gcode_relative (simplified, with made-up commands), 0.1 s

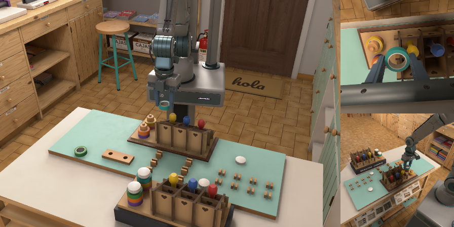R 408 -6 956, 0 0 -100, 23 97 0, 44. Base. Camera 1424 162 1592, -83 -12 -55, -14 99 0

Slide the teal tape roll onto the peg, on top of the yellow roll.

G91 G1 X-5.0 Y-19.4 Z-6.1 A0.0 B0.0 C0.0 S33.9
